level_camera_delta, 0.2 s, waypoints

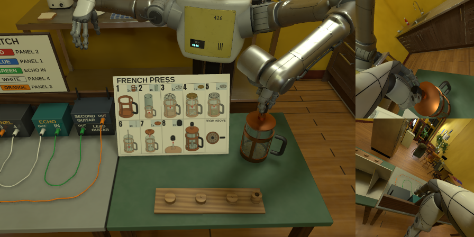R -346 478 1008, 0 100 0, -30 0 -95, 104, tips 9 -10 133, 25 112 135, 7 113 135, -11 113 131. L 275 574 690, -1 100 0, -64 -1 -77, 18, tips 16 -34 133, 27 -67 134, 7 -70 135, -11 -47 60. Base. Camera 803, -1 67 74, 100 2 0

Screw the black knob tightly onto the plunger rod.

R500500500500500500500 L499503500499560499485t496466485i497514494m499519492r500500500 B500500500
